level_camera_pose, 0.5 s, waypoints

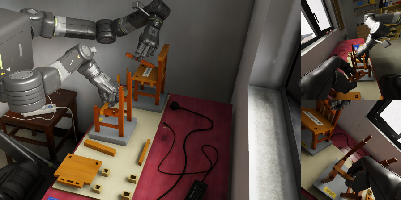R -122 693 977, -2 100 1, 99 2 -15, 6, tips 14 30 125, 22 52 124, 4 50 125, -10 41 57, -20 38 56. L -26 574 1135, -43 89 -15, -12 11 99, 13, tips 14 -26 125, 24 -53 124, 5 -53 124, -10 -42 57, -20 -35 60. Base. Camera 841, 3 57 82, 100 -5 0
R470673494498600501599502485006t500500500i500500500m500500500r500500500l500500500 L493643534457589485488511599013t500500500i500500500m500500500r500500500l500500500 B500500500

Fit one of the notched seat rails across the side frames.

R470674496498600501599502485001t500501500i500499500m500499500r500500499l500500501 L494644534457589485488511599000t502483496i498508497m501509496l501500500
